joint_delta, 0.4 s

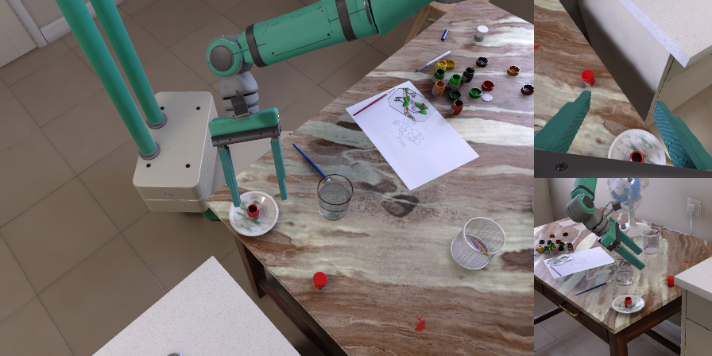R joints 43 100 114 138 -39 -83 74, 42 -533 187, 17 -65 -74, -98 -11 -13, 84. Camera 137 -945 944, -9 51 -85, 100 6 -7

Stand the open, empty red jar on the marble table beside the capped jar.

R424461584543695639559478
